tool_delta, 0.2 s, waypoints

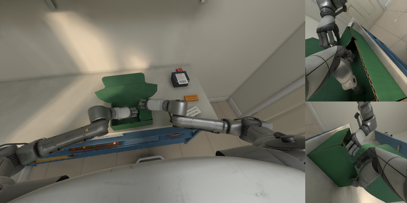R -36 600 377, -36 72 59, -93 -33 -16, 44, tips 14 21 134, 25 82 135, 6 81 135, -11 81 131. L -168 662 323, -4 94 35, -97 5 -24, 92, tips 10 4 133, 23 -104 135, 7 -104 135, -11 -105 131. Base. Head -8 56. Camera 1479, 0 83 56, 100 0 0

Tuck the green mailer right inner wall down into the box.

R514492517506500495495t500502500i500501500m500495500r500495500 L503502510499501499498t500497500i501500500m500500500r500500500 B500500500 E500499
